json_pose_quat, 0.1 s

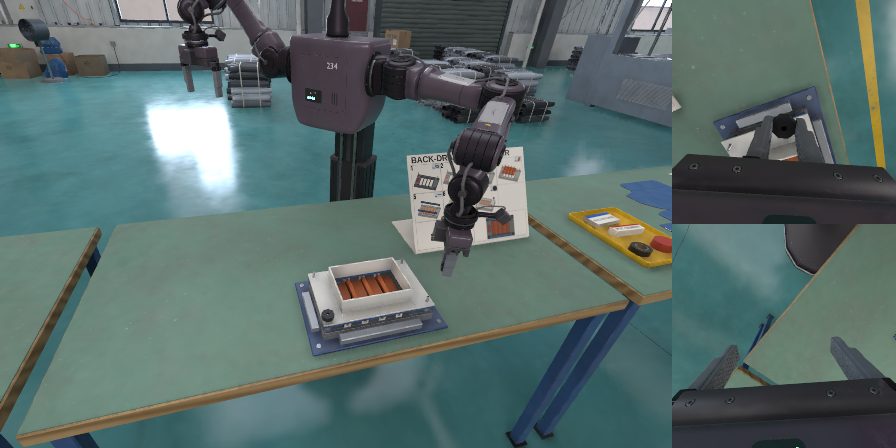R 344 -293 1213, 0 0 -100, 0 100 0, 110. L 428 524 941, -1 0 -100, 94 34 -1, 26. Base. Camera 1105 598 1449, -74 -41 -54, -50 87 3
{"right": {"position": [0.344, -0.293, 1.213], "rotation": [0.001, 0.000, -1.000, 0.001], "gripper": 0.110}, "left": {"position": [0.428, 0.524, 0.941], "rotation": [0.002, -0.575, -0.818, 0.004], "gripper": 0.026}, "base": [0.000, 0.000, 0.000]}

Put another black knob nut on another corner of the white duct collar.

{"left": {"position": [0.465, 0.508, 0.934], "rotation": [0.000, -0.575, -0.818, 0.001], "gripper": 0.000}}
